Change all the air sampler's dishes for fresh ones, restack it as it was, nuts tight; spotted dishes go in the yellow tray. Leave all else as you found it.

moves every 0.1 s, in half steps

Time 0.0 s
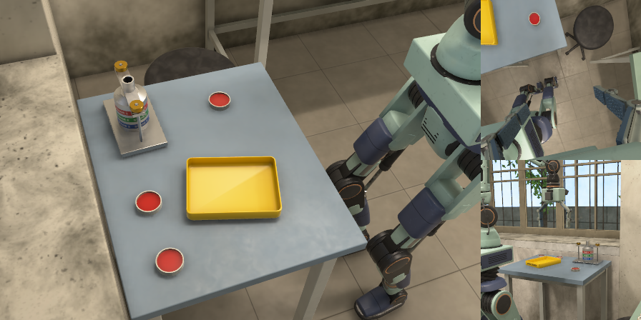C551 R573658519500600499467501594138e637552471

hold
B505498500
B517492500
B531484500
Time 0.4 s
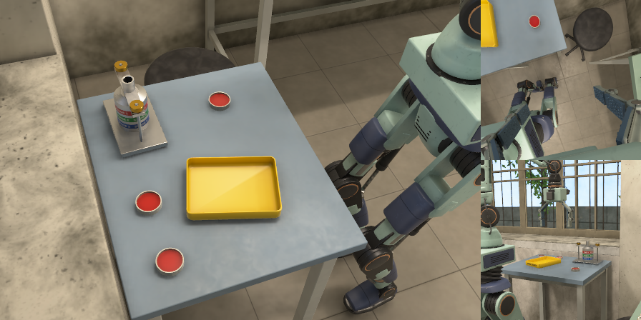C551 R568657519500600500467500594138e634552471

B540480501
B540480501
B531484500
B517491500
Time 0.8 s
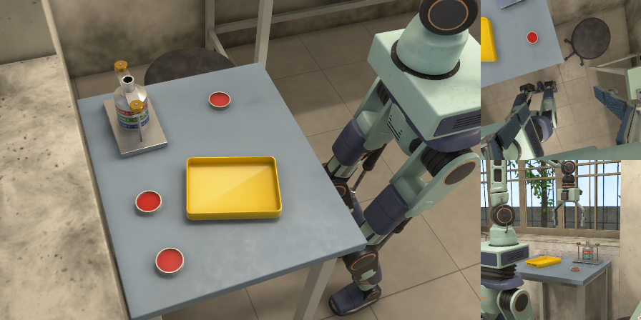C551 R550658522501600499467501594138e616552474

hold
hold
hold
hold
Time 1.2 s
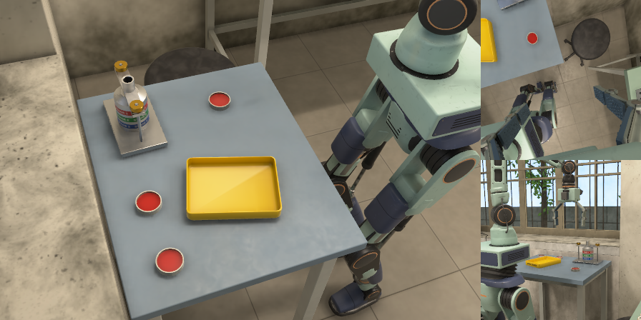C551 R550658522500600499467501594138e614552474

hold
hold
R495488494500510500500
R482478486500522500500
R461482468500540500500
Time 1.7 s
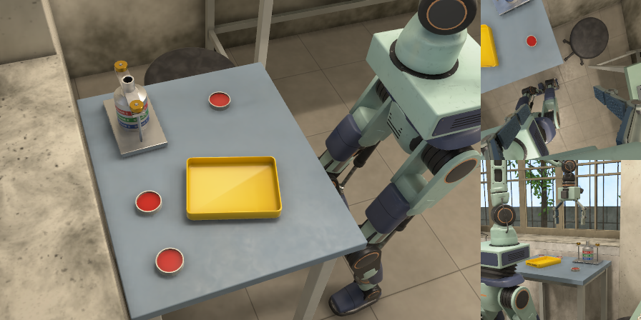C551 R549655520500600499475501597138e615552474

R440494449500558500500
R425510438500568500500
R419520432500572500460
R418524431498574501460
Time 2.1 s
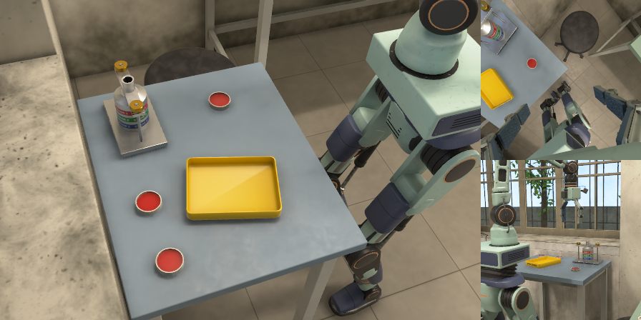C551 R534657508501600500523500597137e607552475

R417526429500576503460
R418526431500574503460
R417526429498574501460
R415526431498574501460
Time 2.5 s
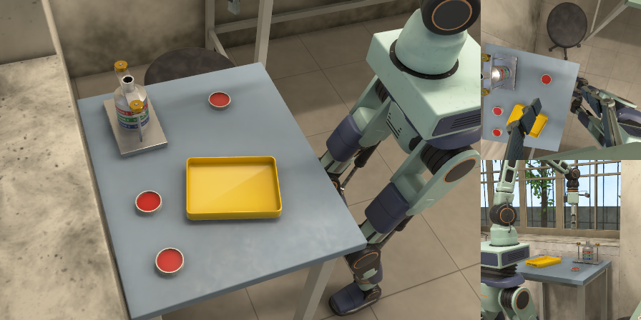C551 R516662493501600500572499570088e592554475

R415526431500576503460
R418524431500576503500
R420524430500576503500
R417526429500574503500
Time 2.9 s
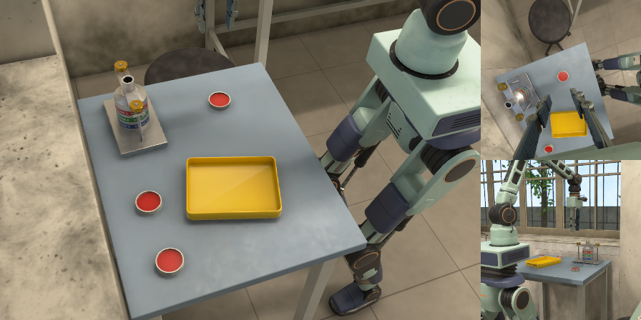C551 R497668477501600500598499520048e576560470

R415526431500574503500
R418526434498574504500
R419524432498576504500
R419524432500576503500
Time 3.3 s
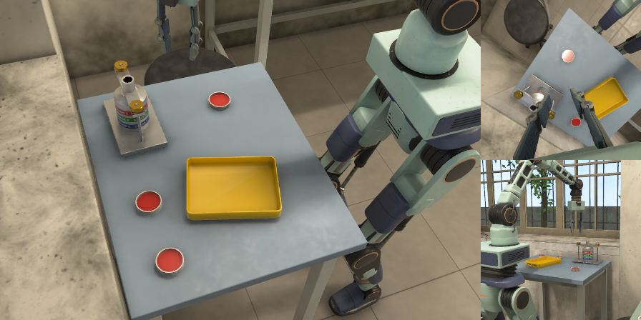C551 R479673462501600500593499464048e560570462

R417526432500572503500
R419534432500564503500
R428542439498552501500
R449546457498534501500
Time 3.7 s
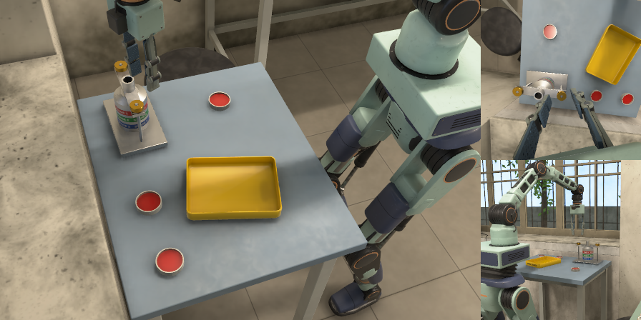C551 R462681447501600500566500425048e545586452

R470546478500518503500
R488532492
R496516498
R500506500
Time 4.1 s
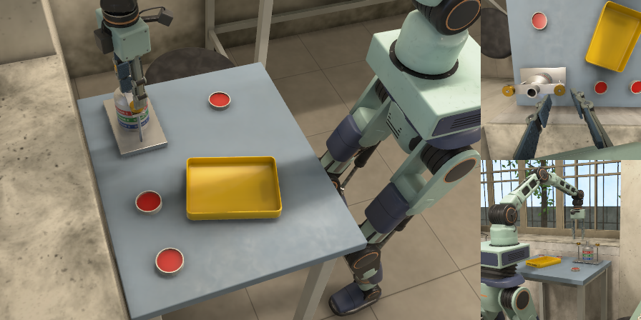C551 R458688444500600500560500420048e542592450

R501502502
hold
hold
hold
R500502503
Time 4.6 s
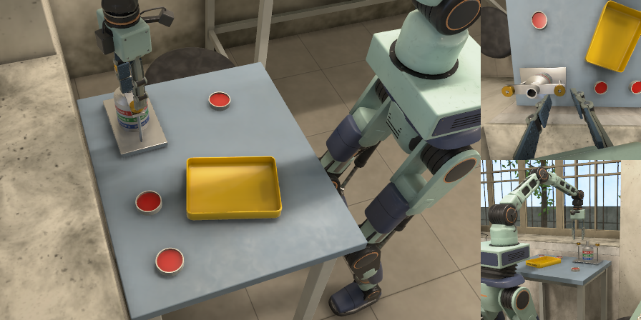C551 R458688444500600500560500420048e542591450

R501504504
R504508505
R505508506
R504508505
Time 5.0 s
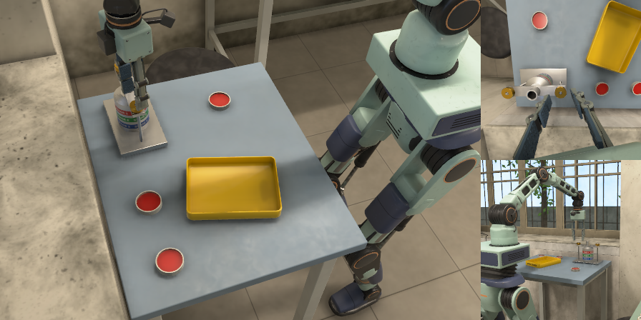C551 R459690446500600500560500420048e542591450

R501510502
R500512500
R500512500
R500510500
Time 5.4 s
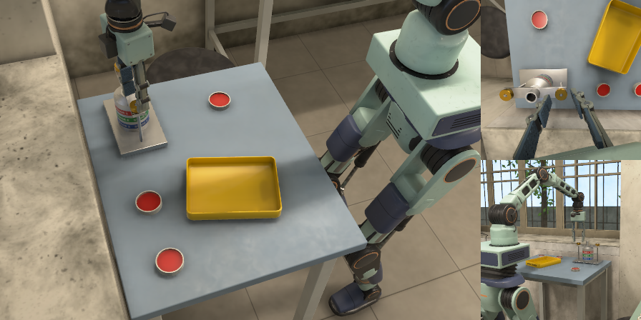C551 R459692446500600500560500420048e541592450

R500510500
R500512500
R500512500
R500512500
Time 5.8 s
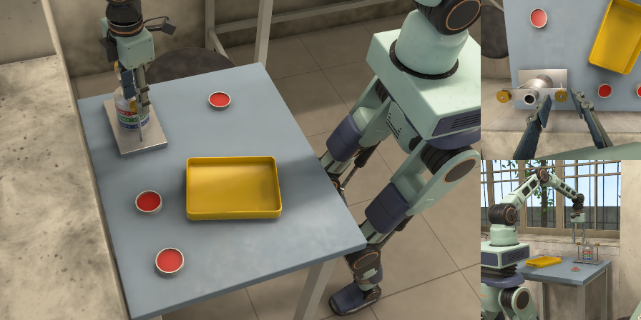C551 R459694446500600500560500420048e541593450

R500512500
R500508500
hold
R500500500500500500473
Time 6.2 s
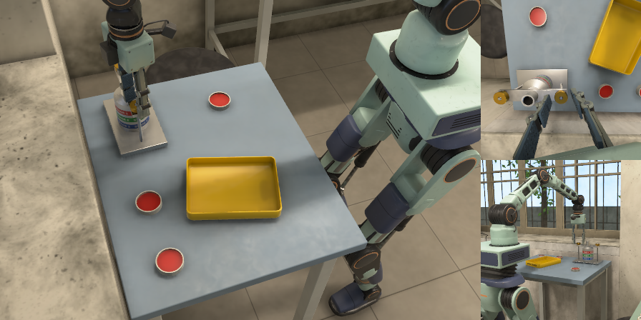C551 R459696446500600500560500420048e540593450

hold
hold
hold
hold
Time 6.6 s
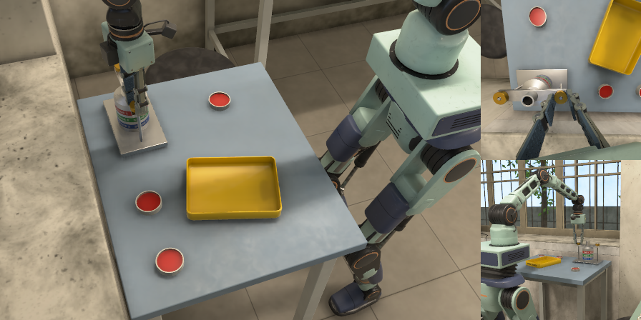C551 R459696446500600500560500420028e540593450

hold
hold
hold
R500500500500476500500
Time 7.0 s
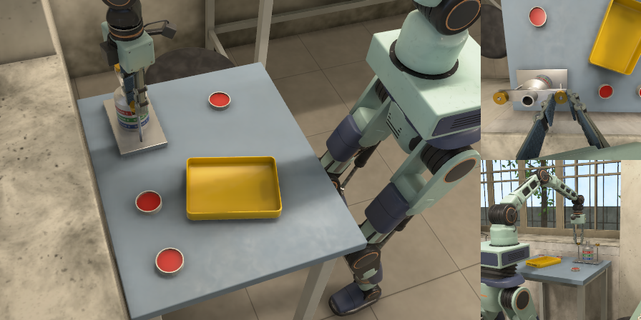C551 R459696446500600500562500421028e540593450

R500500500500446500500
R500500500500420500500
R498500501500404500500
R498500501500396500500
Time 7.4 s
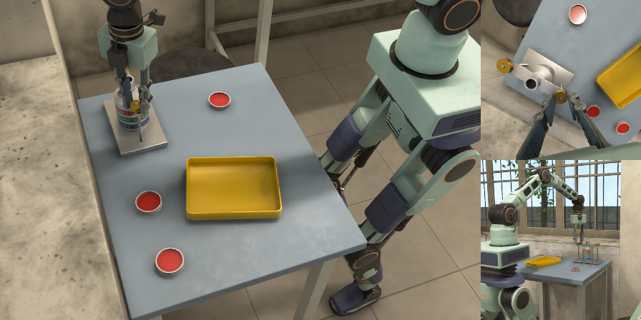C551 R459696446500600500596500473028e540593453

R498500501502394499500e494500532
R500500500502394499500
R498500501500394500500
R498500501500394500500
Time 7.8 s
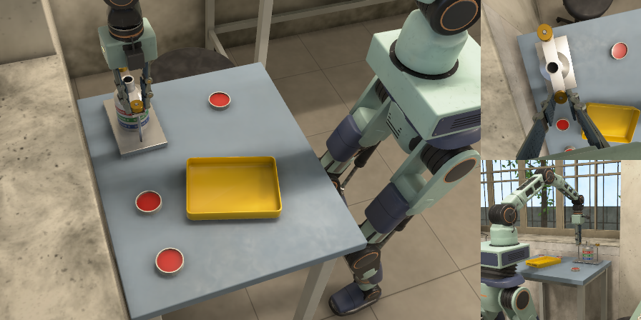C551 R459696446500600500586500551028e539592459

R498500501500396500500
R498500501500394500500
R498500501502396499500
R498500501502396499500
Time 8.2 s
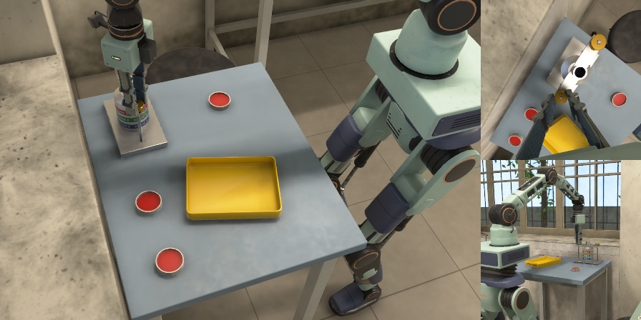C551 R459696446500600500523500597028e538593465

R498500501502394499500
R498500501500394500500
R498500501500396500500
R498500501500396500500
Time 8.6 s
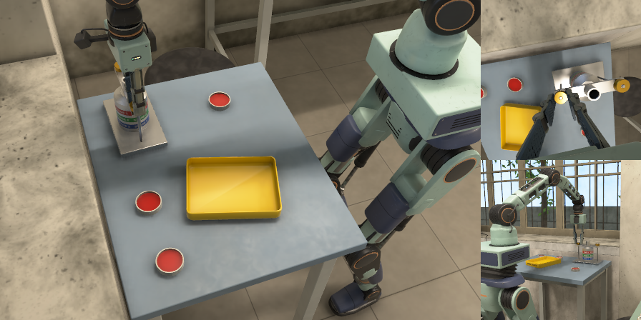C551 R459696446500600500447501585028e537594470

R498500501501396502500e494508529
R498500501501394502500
R498500501501394502500
R498500501501394502500
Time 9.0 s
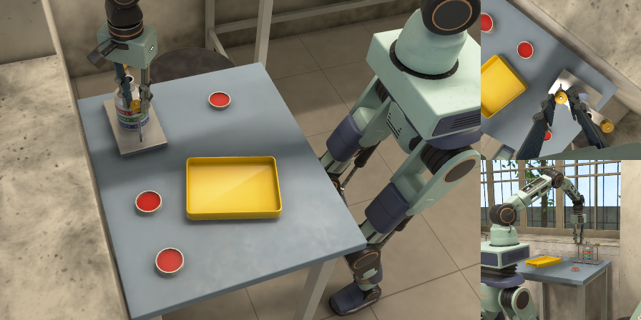C551 R459696446500600500402500520028e536596476

R500500503501394502500
R500500503501396502500
R500500503501394502500
R498500501501396502500
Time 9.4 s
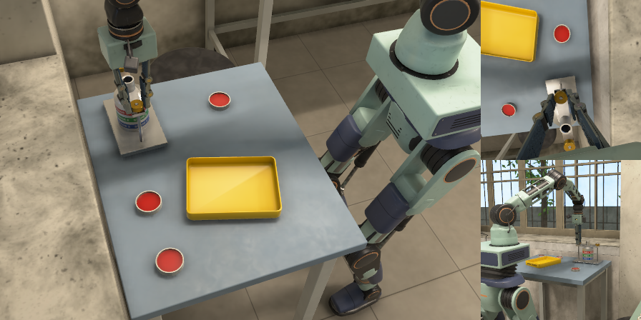C551 R459696446500600500417500444028e535598480

R500500503500396500500
R500500503500394500500e493518525
R500500503501400502500
R500500503501438502500
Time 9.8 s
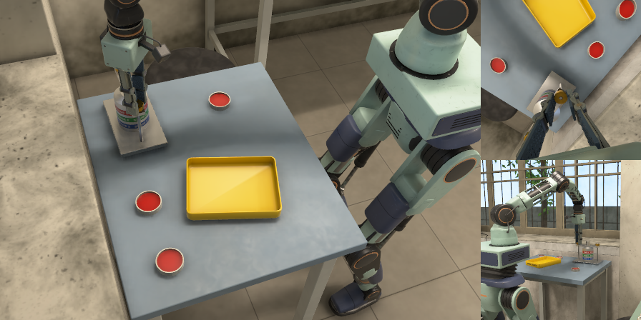C551 R459696446500600500476500403028e534601485

R500500503500478500500
hold
hold
R500500503500526500511
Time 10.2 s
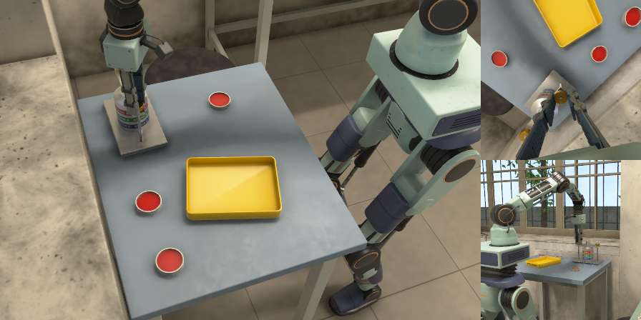C551 R459696446500600500478499402028e534601485

R498500501500554500500
R500500500500580500500
R500500497500598500500
R502500499500604500500
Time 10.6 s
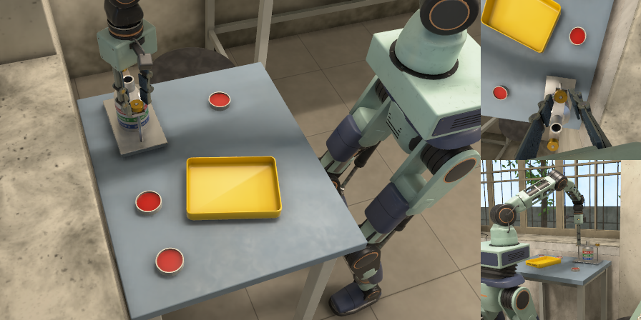C551 R459696446500600500425500434039e534599482

R502500499500604500500
R501502502499604498500e502492485
R500500500499604498500
R500500500500604500500
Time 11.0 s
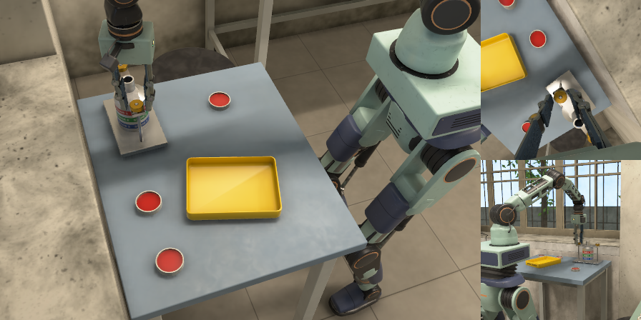C551 R459696446500600500400500508039e535597478

R500498497500602500500
R500500500500604500500
R498500501500606500500
R502500499498604501500
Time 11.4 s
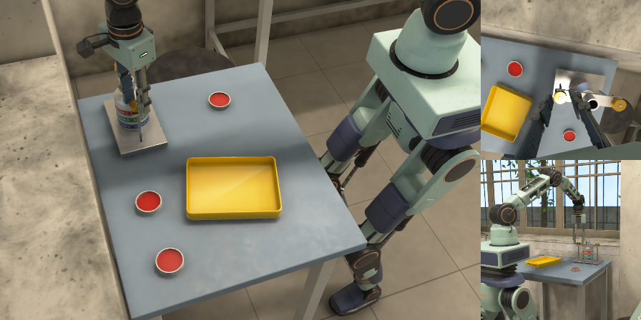C551 R459696446500600500435500576039e536594472

R502500499500604500500
R500500500500606500500e504496480
R499500498500606500500
R501498502500604500500
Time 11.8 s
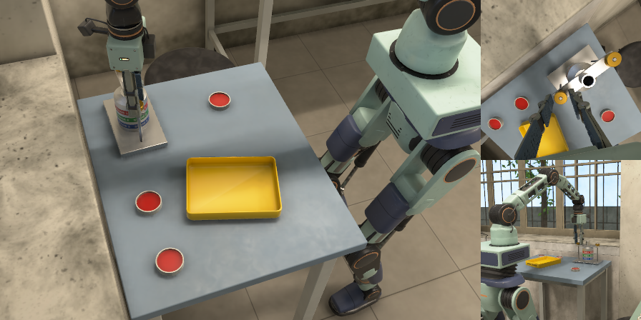C551 R459696446500600500509500600039e537593467

R500498500500604500500
R500500500500606500500
R500502500500606500500
R500500500498604501500
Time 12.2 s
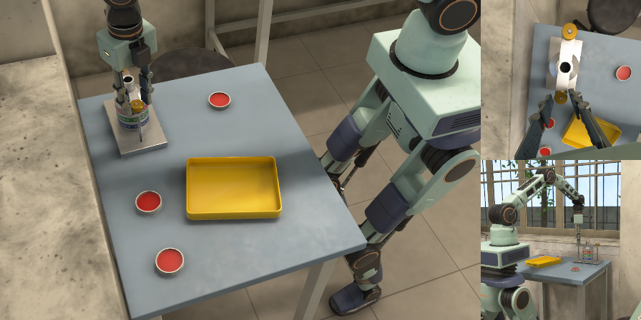C551 R459696446500600500577500564039e538592461

R500500500498604501500
R500500500500604500500
R500500500500604500500
R500500500500606500500
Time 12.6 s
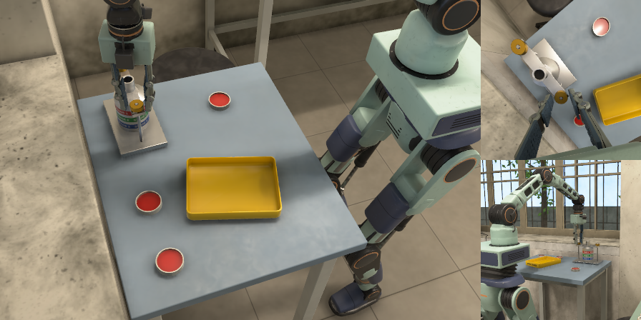C551 R459696446500600500599500490039e539592456

R500500500500604500500e503502482
R502502499500604500500
R500500500500596500500
R500500500500560500500
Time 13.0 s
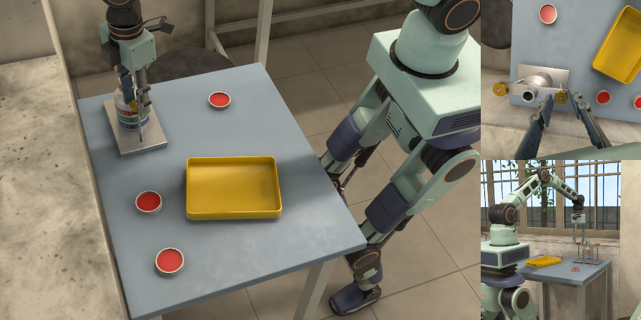C551 R459696446500600500567500426039e540593451

R500500500500520500500
hold
R500500500500500500500
hold
R500500500500496500481
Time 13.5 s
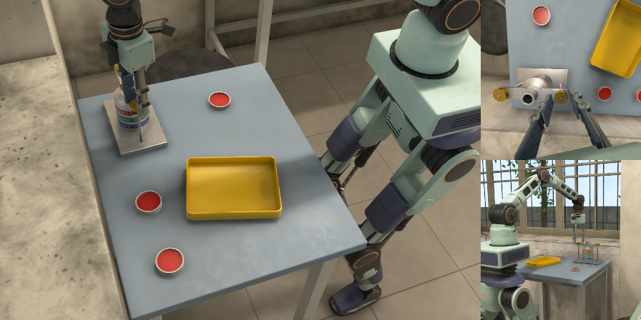C551 R459696446500600500565500424039e540593451

R500500500500474500500
R500500500500448500500
R500498500500422500500
R500498500500404500500
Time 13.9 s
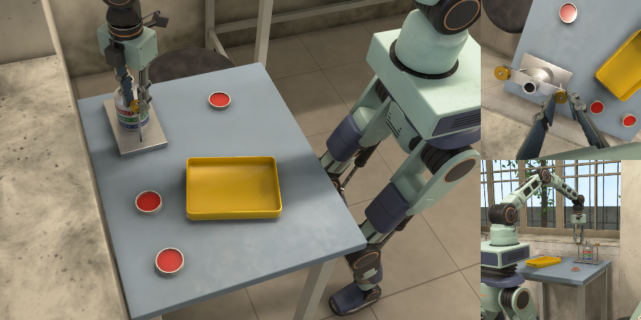C551 R459696446500600500592500460028e540593453

R500498500500398500500
R500498500500394500500
R500498500500394500500
R500498500500394500500
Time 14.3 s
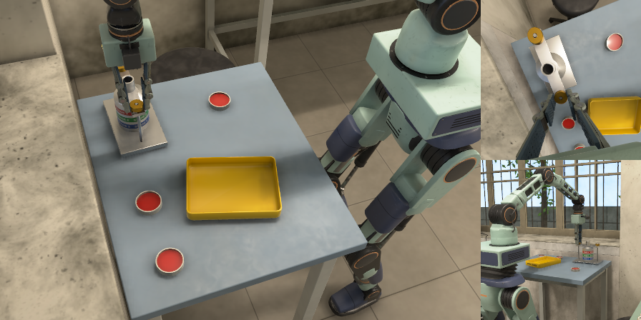C551 R459696446500600500592500538028e539592458

R500498500500396500500
R500498500500396500500
R500498500500396500500e495504531
R500498500500394500500
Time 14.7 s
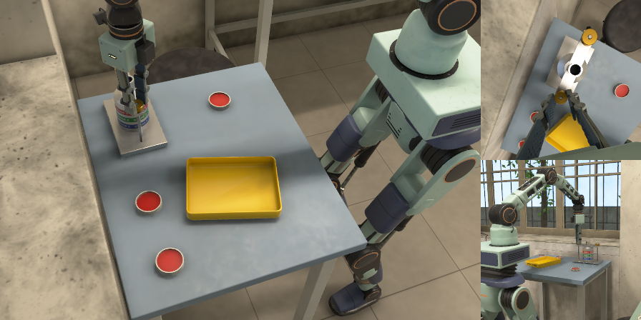C551 R459696446500600500537500593028e538592464

R500498500500394500500
R500498500500396500500
R500498500501394502500
R500498500501394502500
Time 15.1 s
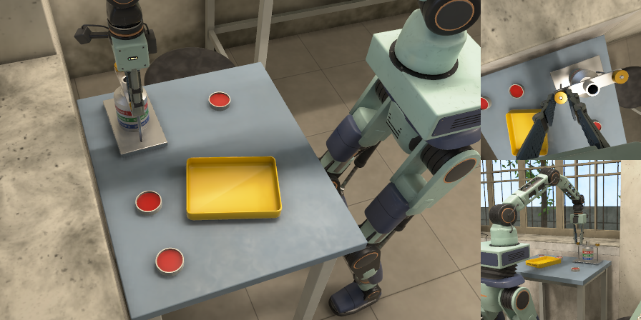C551 R459696446500600499459500591028e537593469

R500500500503394500500
R500500500503396500500
R500500500500396500500
R500500500500394500500e494512529
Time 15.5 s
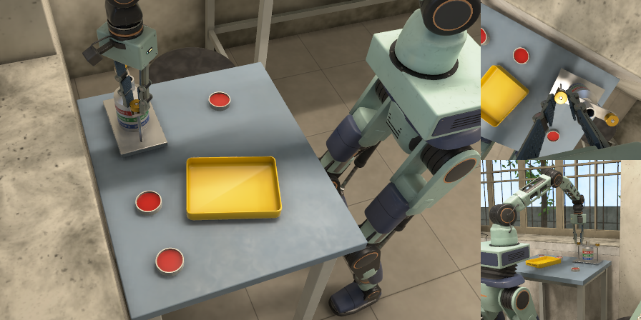C551 R459695446500600500406500534028e536595474

R500500500500392500500
R500500500500396500500
R500500500500396500500
R500500500500394500500
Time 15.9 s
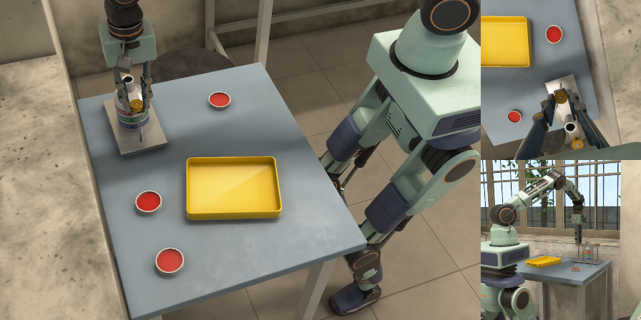C551 R459695446500600500410500456028e535598479

R500500500500394500500
R500500500501396502500
R500500500501394502500e494516524
R500500500500400500500
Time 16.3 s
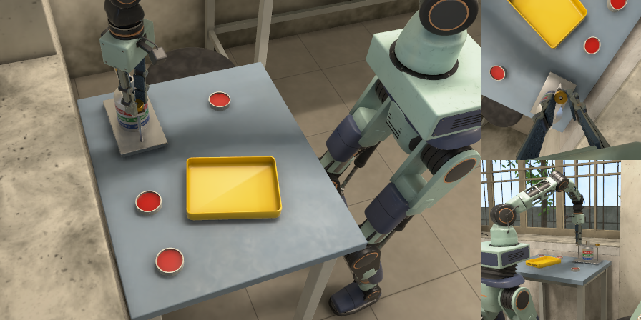C551 R459695446500600500468500405028e534600484

R500500500500438500500
hold
hold
R500500500500500500500
hold
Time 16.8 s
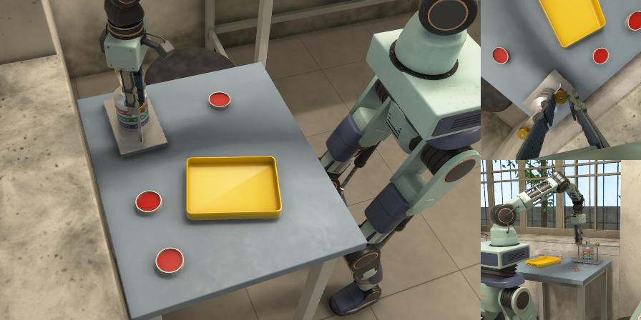C551 R459695446500600500486500401028e534602486

R500500500500504500511
R500500500500526500500
R500500500500550500500
R500500500500576500500
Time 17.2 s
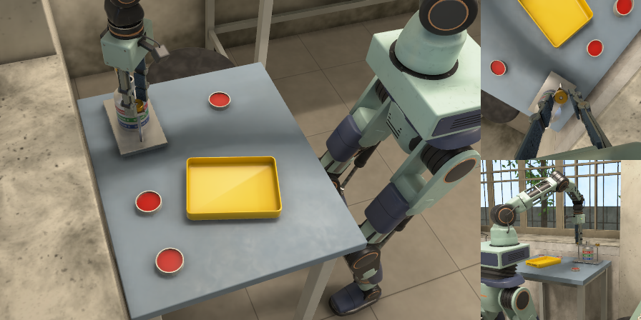C551 R459695446500600500460500409039e534601484

R500500500500596500500
R500500500499604498500
R500498500499606498500
R500500500500604500500
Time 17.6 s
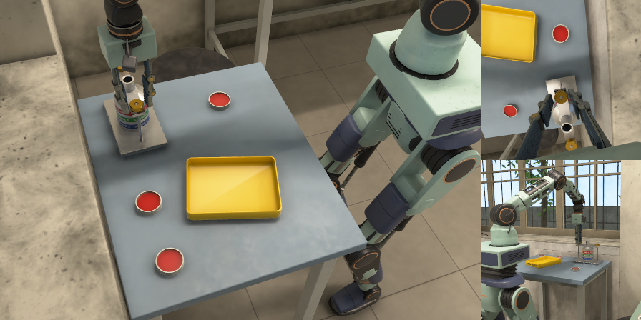C551 R459695446501600500407500463039e535598480

R499500498501604502500e504488483
R500500500500606500500
R501500502500606500500
R500500500498604501500
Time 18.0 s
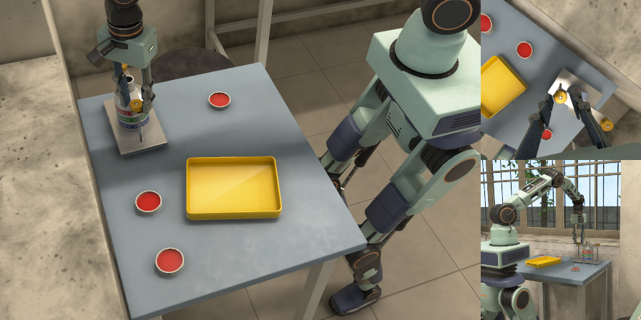C551 R459695446500600500409500541039e536595476

R500498500498606501500
R501500502500606500500
R500500500500604500500
R499500498500604500500
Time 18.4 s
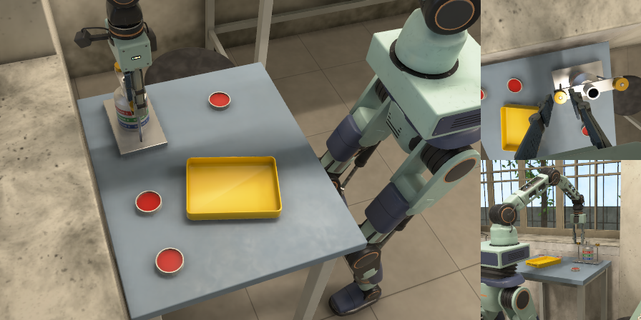C551 R459695446500600500466500594039e537593470

R500498500500606500500
R500500500500606500500
R500500500498604501500
R500500500498604501500
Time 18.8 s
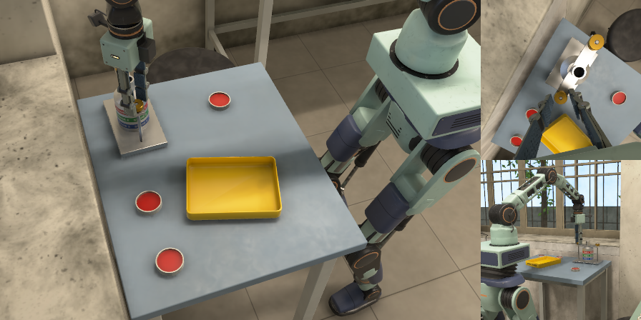C551 R459695446500600500544500590039e538592464

R500500500500604500500e504500483
R500500500500604500500
R501502502500604500500
R500500500498604501500
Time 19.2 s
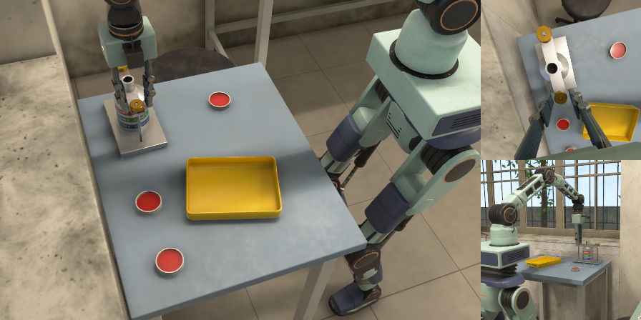C551 R459695446500600500595500531039e539592460

R500500500498606501500
R500500500500604500500
R500500500500606500500
R500500500500604500500
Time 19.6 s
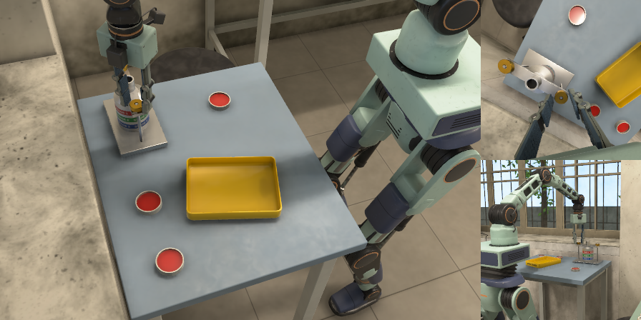C551 R459695446500600500589500454039e540592454

R501500502500598500500
R500500500500562500500
hold
R500500500
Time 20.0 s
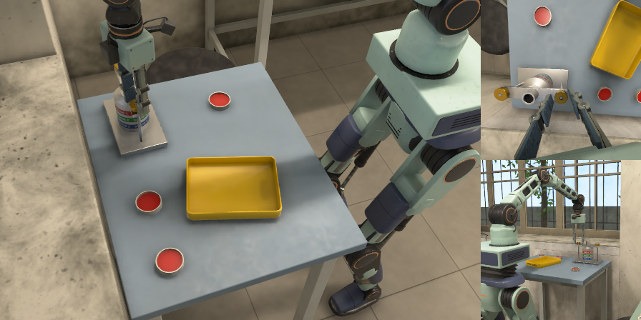C551 R459695446500600500565500424039e540593450

hold
R500500500500496500481
R500500500500474500500
R500500500500448500500
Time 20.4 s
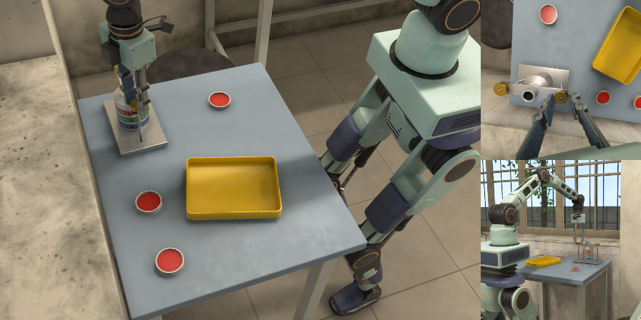C551 R459695446500600500575500434029e540593451

R500500500500422500500
R500500500500404500500
R500500500500396500500
R500500500500396500500
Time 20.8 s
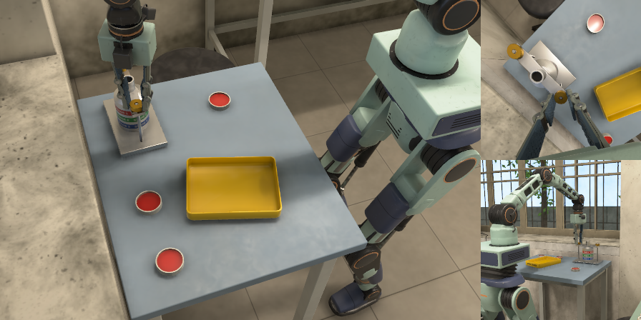C551 R459695446500600500600500500028e540592455

R500500500500396500500
R500500500500396500500e495500534
R500500500500392500500
R500500500500394500500
